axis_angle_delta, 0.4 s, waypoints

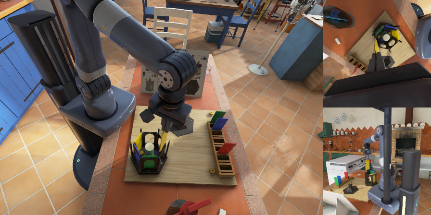R 439 -78 326, 0 2 -100, -100 2 0, 2. Base. Camera 521 -353 748, -24 61 -75, 89 45 8

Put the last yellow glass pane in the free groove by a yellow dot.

position: 0.0 1.1 -3.4; rotation: -1.00 0.05 0.08 8.5; gripper: 0.0
